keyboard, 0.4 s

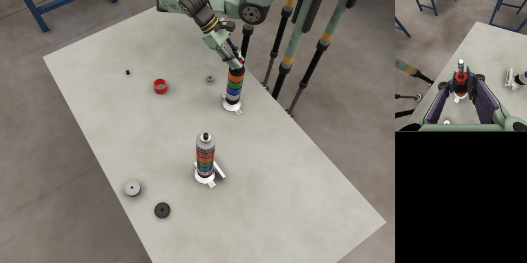R 127 840 702, 61 71 -36, -51 0 -86, 23. Base. Camera 1117, -1 89 45, 100 1 0

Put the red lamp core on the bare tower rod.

> f9 x6
